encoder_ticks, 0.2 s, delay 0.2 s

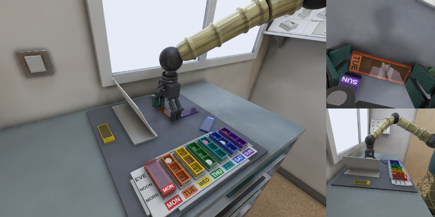R joints 122 35 40 97 -65 -59 -31, 787 -236 18, 1 0 -100, 96 -27 1, 108. Torso joints 623. Base. Camera 447 229 398, 52 -67 -53, -77 -64 4
3436,2449,2503,3156,1310,1375,1701,108,623,0,0,2048

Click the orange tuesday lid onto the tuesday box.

3436,2449,2502,3156,1311,1374,1701,92,623,0,0,2048
